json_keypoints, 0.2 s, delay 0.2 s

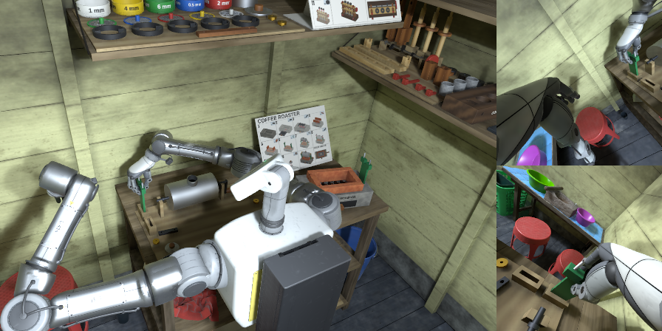R 701 195 145, 0 0 -100, 1 100 0, 3, tips 17 40 134, 25 59 135, 7 59 136, -12 56 132. L 484 471 320, 0 0 -100, -100 0 0, 104, tips 9 10 133, 25 -112 135, 7 -113 135, -11 -113 131. Base. Camera -594 501 1202, 69 -43 -58, -49 -87 7
{"right": {"points": [701.6, 194.7, 265.3, 701.1, 183.6, 145.2, 701.4, 206.7, 145.3], "thumb": [16.8, 39.9, 133.8], "index": [24.6, 59.1, 135.3], "middle": [6.5, 59.2, 135.7], "ring": [-11.9, 56.4, 132.1]}, "left": {"points": [484.4, 470.8, 440.3, 422.2, 470.5, 320.5, 545.9, 470.6, 320.2], "thumb": [8.8, 9.9, 133.1], "index": [24.9, -112.5, 134.8], "middle": [6.5, -112.5, 135.3], "ring": [-11.3, -113.2, 131.3]}, "base": [0.0, 0.0, 0.000]}

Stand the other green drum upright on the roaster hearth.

{"right": {"points": [698.5, 184.9, 351.3, 698.1, 175.3, 231.3, 698.3, 195.3, 231.3], "thumb": [17.8, 57.8, 126.8], "index": [22.5, 48.1, 131.2], "middle": [6.4, 53.3, 132.9], "ring": [-10.9, 52.5, 130.1]}, "left": {"points": [483.5, 470.5, 440.9, 421.4, 470.3, 321.0, 545.1, 470.3, 320.8]}, "base": [-0.2, 0.0, 0.000]}
